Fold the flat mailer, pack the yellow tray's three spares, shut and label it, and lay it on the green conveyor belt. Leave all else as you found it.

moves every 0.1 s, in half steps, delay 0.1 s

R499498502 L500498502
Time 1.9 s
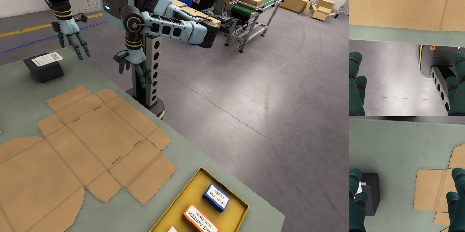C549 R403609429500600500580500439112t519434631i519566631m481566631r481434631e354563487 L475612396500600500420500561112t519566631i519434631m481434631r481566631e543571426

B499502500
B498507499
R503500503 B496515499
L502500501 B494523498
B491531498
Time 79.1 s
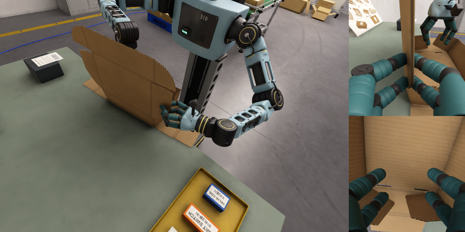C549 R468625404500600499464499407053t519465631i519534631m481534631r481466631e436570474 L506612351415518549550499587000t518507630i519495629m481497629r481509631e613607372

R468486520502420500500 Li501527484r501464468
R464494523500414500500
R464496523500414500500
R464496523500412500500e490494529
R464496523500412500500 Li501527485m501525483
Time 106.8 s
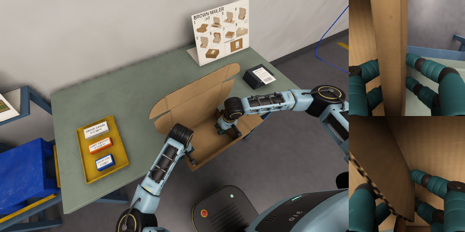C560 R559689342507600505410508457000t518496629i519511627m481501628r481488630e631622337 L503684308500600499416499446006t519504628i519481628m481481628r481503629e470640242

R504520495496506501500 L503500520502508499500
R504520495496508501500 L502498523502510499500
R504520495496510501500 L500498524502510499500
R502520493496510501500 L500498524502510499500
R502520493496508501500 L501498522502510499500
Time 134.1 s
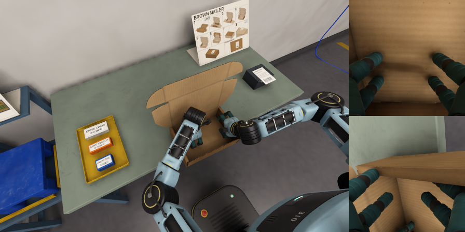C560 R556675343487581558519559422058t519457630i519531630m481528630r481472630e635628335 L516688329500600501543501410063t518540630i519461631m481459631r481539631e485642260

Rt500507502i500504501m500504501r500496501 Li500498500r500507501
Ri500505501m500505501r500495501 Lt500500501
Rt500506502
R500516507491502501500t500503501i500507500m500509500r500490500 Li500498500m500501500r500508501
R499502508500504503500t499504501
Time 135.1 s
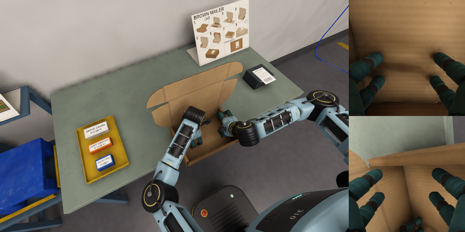C560 R552670343488577562515563424063t518461631i519540631m481540631r481460631e631627336 L516688330500600500542500409064t519542631i519462631m481460631r481541631e485642260

R568414512470488507500 Lt500498500m500499501
R586412516467486509500t500499500 L502516499t500497500i500495501r500505500
R606430510463496517500 L511504505511500505500m500498501
R623452499458510528500 L524490512523500511500i500494500m500498500
R637470494454522536500 L539482523532500514500t500497500i500497500m500499500r500503500
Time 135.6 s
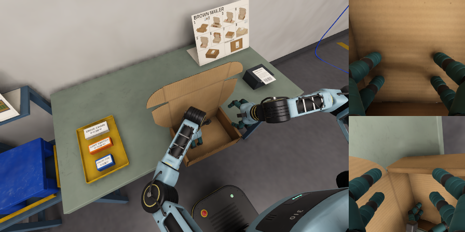C560 R567654344478587543516547413064t519460631i519540631m481540631r481459631e650620334 L516688330499600502542503409068t519542631i519458632m481459632r481544631e485642260

R646476493453528537500 L550478531532500514500t500496499i500506499m500506499r500494500
R648478489453530537500 L553484536525500511500t500491499i500517498m500516498r500481499
R648478486453530537500 L548494539518500507500t500502500i500502500m500500499r500496500
R646478483451530538500e615422308 L525502544511500505500m500496500
R646476480452530540500e579434306 L499502550507498502500
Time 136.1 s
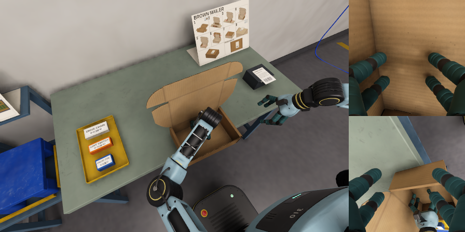C560 R597650342460590519489516402065t519460631i519540631m481540631r481459631e688609308 L526686338491598520541522412056t519537631i519465631m481466630r481536631e489642263

R645476481452530540500e549454326 L480500551r500503500
R639476483455530540500e526476355 L473500552502496499500
R601482489468522531500 L472498550502496499500
R556490492481512519500 L471500548m500499500
L475500540
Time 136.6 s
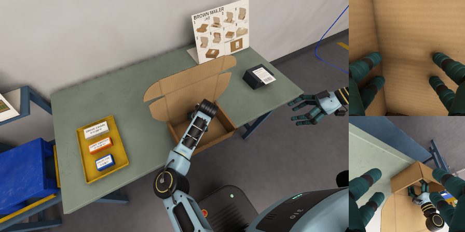C560 R624645339439580503471482406065t519460631i519540631m481540631r481459631e699600274 L523686349490597521543523413065t519541631i519460631m481460631r481540631e494639269

L479500533
L489500518
hold
hold
hold
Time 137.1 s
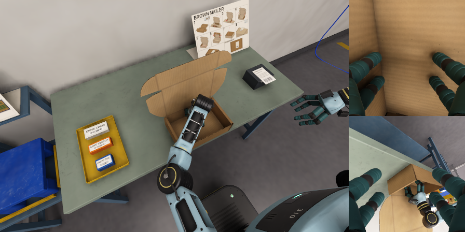C560 R625645338438579502471479407065t519460631i519540631m481540631r481459631e699600272 L520686354490597521544523413065t519541631i519460631m481460631r481540631e497637272

hold
hold
L499498496
R501500494 L498498494
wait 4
L503482488
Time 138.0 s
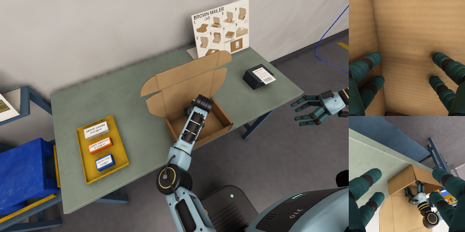C560 R625645338438579502471479407065t519460631i519540631m481540631r481459631e699600271 L519686354490597521543524413065t519541631i519459631m481460631r481540631e496637271

L504460475497500500500
L493428460492500496500
L478402449488500494500e463468493
L458394442484500492500e455462489
L442402438480502490500e452460485
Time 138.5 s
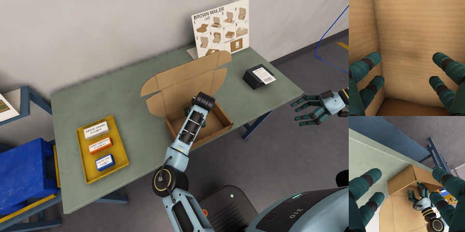C560 R625645338438579501471479407065t519460631i519540631m481540631r481459631e699600271 L519676349491598519544521412065t519541631i519459631m481460631r481540631e492635270

L421434436476502490500e447464474
L410466437475500489500e439456468
L414498446479500491500e445464466
L431518459484498492500e459482468
L457532475489500495500
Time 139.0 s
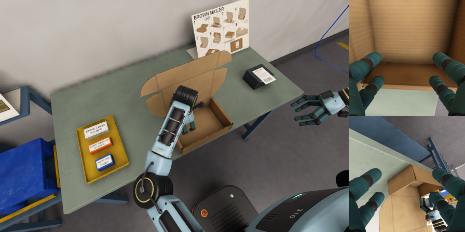C560 R625645338438579502471479407065t519460631i519540631m481540631r481459631e699600271 L504664336498600504544505410065t519541631i519459631m481460631r481540631e480627264

L479540485
L492530493497500500500
hold
hold
hold
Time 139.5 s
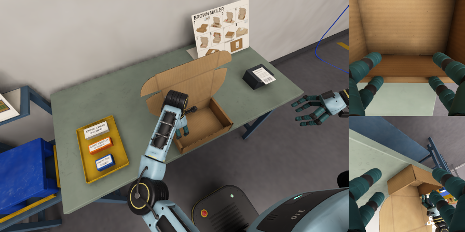C560 R626645338438579502471479407065t519460631i519540631m481540631r481459631e699600271 L499668333500600500544500410065t519541631i519459631m481458630r481539630e478627261

L496518498r500502501
Lm500501501
R497498500 L496504498t500509500i500491500m500491501r500512501
L495478496m500489501r500515501
L480458490t500508500m500487501r500517500
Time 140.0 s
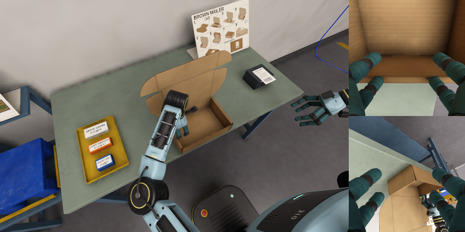C560 R626645338438579502471479407065t519460631i519540631m481540631r481459631e699600272 L499668333499600499544500410068t519542631i519458631m481459630r481540631e478627262

L456446477502500499500r500507499e470464480
L429454460503500500500m500498500r500499500e453464455
L402470447504500502500m500502500r500496500e445472438
L385486440504500502500e446486426
L379494439504500502500
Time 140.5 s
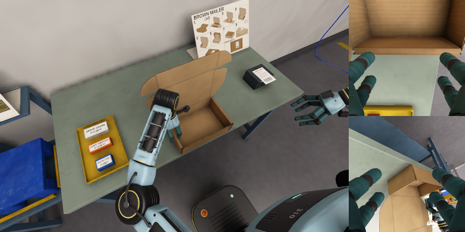C560 R625645338438579502471479407065t519460631i519540631m481540631r481459631e699600271 L489660328499600501544501410083t519550631i519451631m481448632r481552631e471622255

L378496438504500502500
L380496437504500502500
L379498439504500502500
L378502441504500502500
L376512449
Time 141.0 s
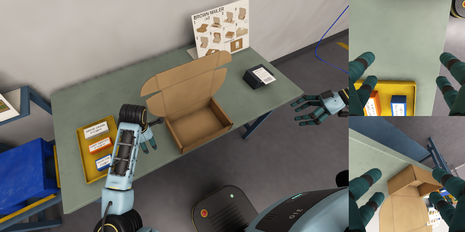C560 R625645338438579502471479407065t519460631i519540631m481540631r481459631e699600271 L463659316498600504544505410083t519550631i519451631m481449631r481551631e462621239

L377528461
L378542472500502503500
L380550481
L401544486500502503500
L439528490
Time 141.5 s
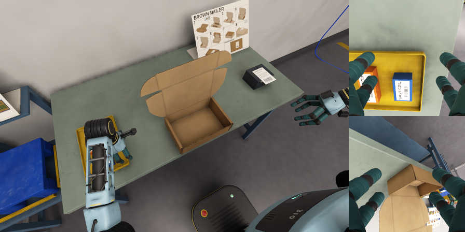C560 R625645338438579502471479407065t519460631i519540631m481540631r481459631e699600271 L437665308498600505543505410083t519550631i519451631m481449632r481550631e460621233

hold
hold
hold
hold
hold
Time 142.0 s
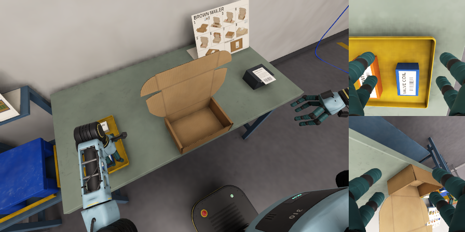C560 R625645338438579502471479407065t519460631i519540631m481540631r481459631e699600271 L429669307498600505543506410083t519550631i519451631m481449632r481550631e461622234

hold
hold
L503498500
hold
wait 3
B506502500
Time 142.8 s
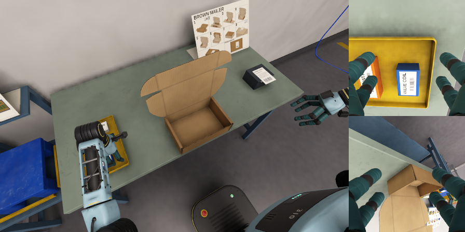C560 R625645338438579502471479407065t519460631i519540631m481540631r481459631e699600271 L429669307497600505543506410083t519550631i519451631m481449632r481550631e461622234

B517506500
L497502502 B530511500
R492502506499500498500 B540515500
B547517500
R496500501 B552519500
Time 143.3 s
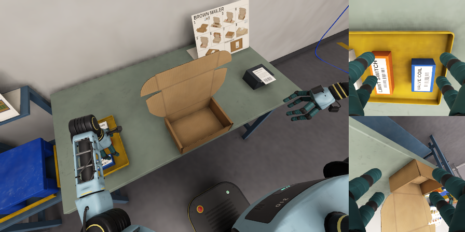C560 R617645346438579502471479407065t519460631i519540631m481540631r481459631e690600280 L421668315497600505543506410083t519550631i519451631m481449632r481550631e452622243

B554520501
B552519501
B547517500
B540515500
B530511500
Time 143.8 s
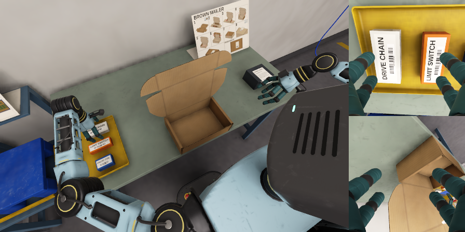C560 R594645366439579501471479407065t519460631i519540631m481540631r481459631e669600300 L399669335497600505543505410083t519550631i519451631m481449632r481550631e431621262

B518506500
hold
hold
hold
hold
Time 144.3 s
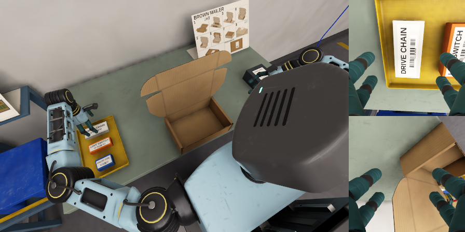C560 R588645372439579501471479407065t519460631i519540631m481540631r481459631e662600305 L392668341497600505543506410083t519550631i519451631m481449632r481550631e424621268

hold
hold
hold
hold
L502524496t500495500i500504500m500504500r500495500
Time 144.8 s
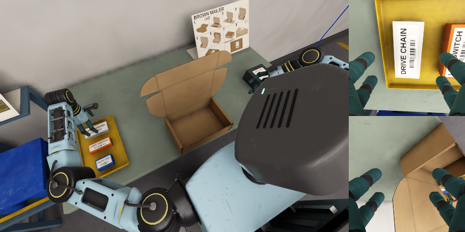C560 R588645372439579501471479407065t519460631i519540631m481540631r481459631e662600306 L392669341497600505543506410083t519550631i519451631m481449632r481550631e424621268

L503550498
L502568499t500495500i500504500r500495500
L502568499t500495500i500504500m500504500r500495500
L502564499t500495500i500504500m500504500r500495500
L500558500t500495500i500504500r500495500
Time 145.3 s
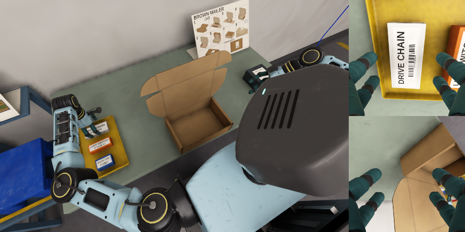C560 R588645372439579501471479407065t519460631i519540631m481540631r481459631e662600306 L392678341497600505543505410074t519544631i519455631m481453631r481545631e425625268

L500542500t500495500i500504500m500504500r500495500
Lt500495500i500504500m500504500r500495500
Lt500495500i500504500m500504500r500495500
Lt500495500i500505500m500504500r500495500
Lt500495500i500505500m500504500r500495500
